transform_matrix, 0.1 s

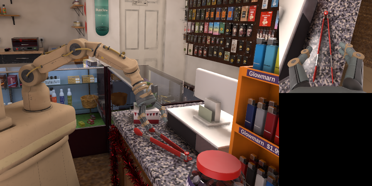R 118 -523 83, -24 -59 -77, -90 44 -6, 65, tips 0 -40 122, 10 39 123, -10 40 123. Camera -626 -807 423, 87 41 -28, 43 -90 1
matrix: -0.372 -0.898 -0.236 0.118 -0.681 0.437 -0.587 -0.523 0.630 -0.058 -0.774 0.083; gripper: 0.065; thumb: 0.000 -0.040 0.122; index: 0.010 0.039 0.123; middle: -0.010 0.040 0.123

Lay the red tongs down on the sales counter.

matrix: -0.372 -0.897 -0.238 0.115 -0.682 0.439 -0.585 -0.513 0.629 -0.055 -0.775 0.113; index: 0.010 0.039 0.122; middle: -0.010 0.039 0.123
